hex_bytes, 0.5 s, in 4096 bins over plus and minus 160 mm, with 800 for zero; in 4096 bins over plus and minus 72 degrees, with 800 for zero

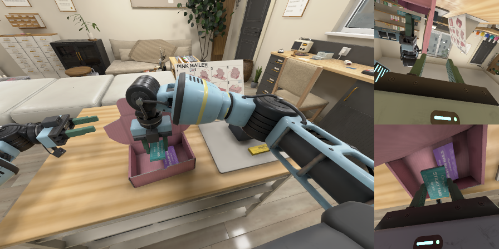R -105 348 277, -1 100 -2, 98 1 22, 50. L -331 281 333, 94 1 34, -34 1 94, 50. Base. Head -14 41. Camera 456, 0 65 76, 100 0 0

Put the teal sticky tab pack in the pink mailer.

7DF67F8198057F9762A2B8008008008008008008B2800800800800800
